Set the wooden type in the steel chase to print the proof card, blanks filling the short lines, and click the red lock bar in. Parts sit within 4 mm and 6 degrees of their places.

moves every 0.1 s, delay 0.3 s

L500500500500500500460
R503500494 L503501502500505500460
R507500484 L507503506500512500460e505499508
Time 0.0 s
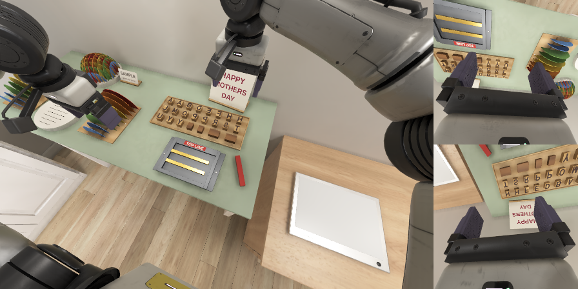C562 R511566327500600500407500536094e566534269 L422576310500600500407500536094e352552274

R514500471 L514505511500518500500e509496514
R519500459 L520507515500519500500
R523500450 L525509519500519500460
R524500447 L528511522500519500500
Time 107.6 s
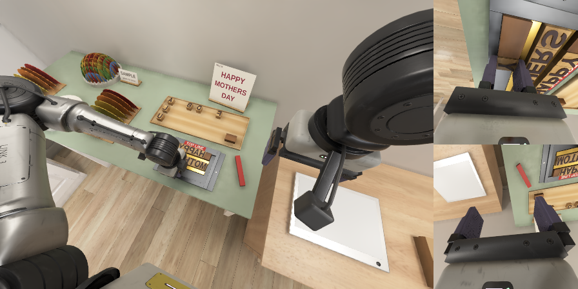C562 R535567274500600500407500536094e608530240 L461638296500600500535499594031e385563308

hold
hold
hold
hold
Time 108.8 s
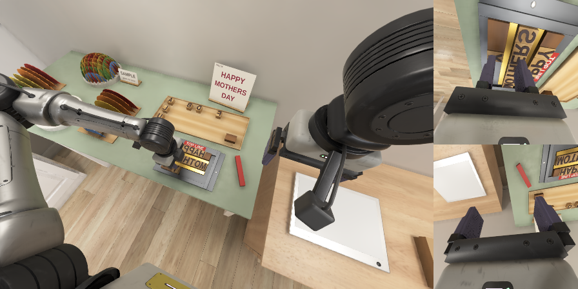C562 R535566274500600500407500536094e608530239 L458628309500600500535499594038e380557305

L489501554500499500500e503497502
L489500554
L489500555
L489500554
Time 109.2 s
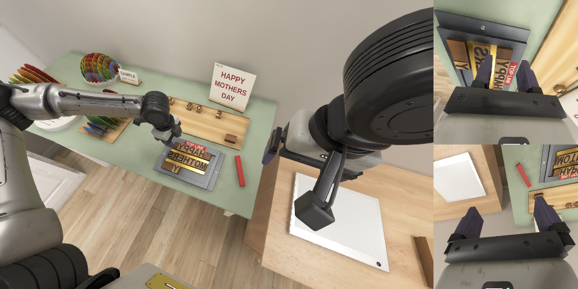C562 R535566274500600500407500536094e608530239 L454627329501600500534500594045e379558304

L489500554
L489500554
L489501555e522503513
L489501555e526503514
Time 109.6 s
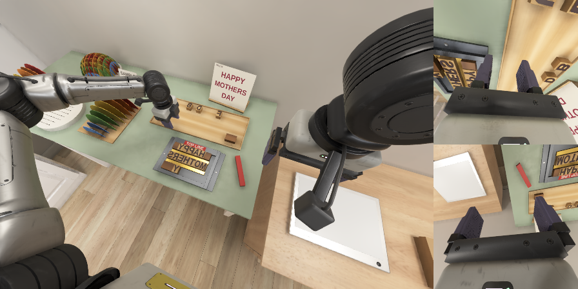C562 R535566274500600500407500536094e608530240 L449627351501600500534500594045e384559307

L490500553e529506515
L491500549501499501500e530509514
L493500538e527507512
L495501526
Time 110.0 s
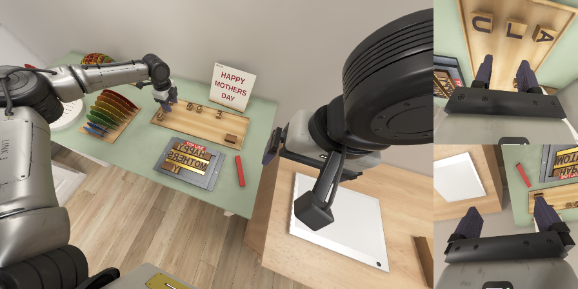C562 R535566274500600500407500536094e608530239 L444627377501600500534500594045e394560313

L497501514
hold
hold
hold
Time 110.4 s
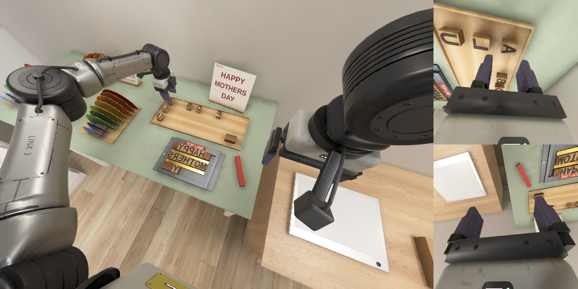C562 R535567274500600500407500536094e608530240 L442627386500600500533500594045e403563317

L501510500
L501520500500501500500
L501526500
L501524500500501500480
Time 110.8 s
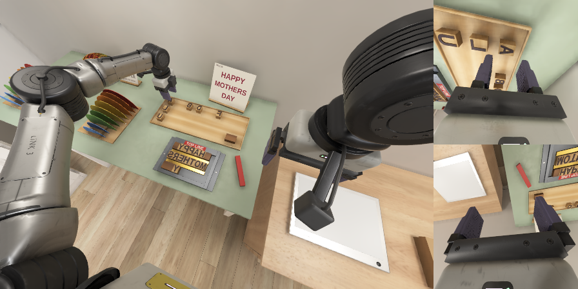C562 R535567274500600500407500536094e608530239 L442628386500600501533500594045e403564317

L500517500
L500509500
hold
L500501500
